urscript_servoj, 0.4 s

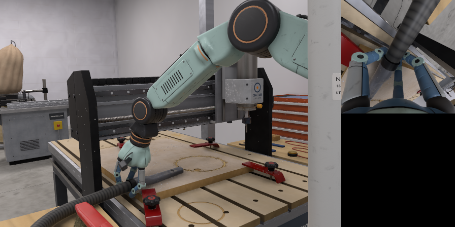R joints -61 50 73 -4 31 5, 311 640 39, 12 37 -92, 51 77 38, 17, tips 0 -34 147, 7 4 149, -7 4 149. Torso joints 285. Camera -453 334 359, 97 20 -13, 20 -98 -3
servoj([-1.0714, 0.8789, 1.2708, -0.0625, 0.5378, 0.0918])
rq_move(224)
set_thumb([0.000, -0.034, 0.147])
set_index([0.007, 0.004, 0.149])
set_middle([-0.007, 0.004, 0.149])
set_torso([0.285])

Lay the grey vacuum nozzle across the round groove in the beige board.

servoj([-1.0763, 0.8740, 1.2713, -0.0665, 0.5417, 0.0995])
rq_move(216)
set_thumb([0.000, -0.011, 0.139])
set_index([-0.020, -0.012, 0.127])
set_middle([0.020, -0.012, 0.127])
